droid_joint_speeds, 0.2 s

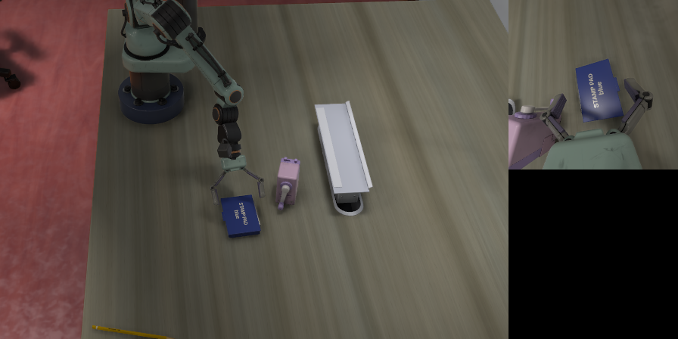R joints -17 57 33 117 42 -33 -155, 396 234 49, 69 17 -70, 18 -98 -6, 92. Camera 1547 227 1311, -71 2 -71, 1 100 3

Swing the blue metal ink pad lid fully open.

[-0.05, 0.20, -0.08, -0.13, -0.04, -0.11, -0.04, 0.00]
